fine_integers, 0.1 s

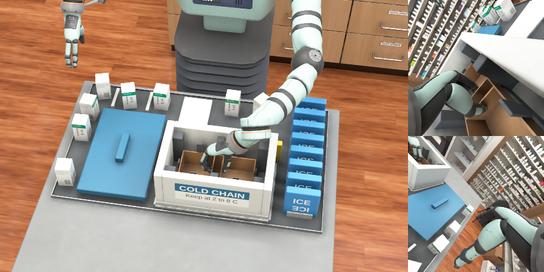R 412 -372 258, 0 0 -100, 100 0 0, 81, tips 13 -10 103, 18 89 104, 3 90 105. L 624 59 78, 13 0 -99, 0 100 0, 23, tips 12 -20 104, 18 -56 105, 3 -56 105. Base. Camera 1768 199 1579, -64 -10 -76, -15 99 0
41209,-37178,25826,-22199,-22184,7,8060,1260,-1032,10331,1784,8896,10429,338,8961,10529,62403,5898,7809,58,30070,-58,2304,1203,-2045,10421,1760,-5576,10523,334,-5642,10466,0,0,0

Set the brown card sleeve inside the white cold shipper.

41217,-37192,25808,-22202,-22190,14,8060,1258,-1031,10331,1785,8896,10429,337,8960,10529,62392,5922,7750,61,30073,-39,2640,1194,-1870,10423,1773,-5823,10521,329,-5883,10466,7,-18,-2
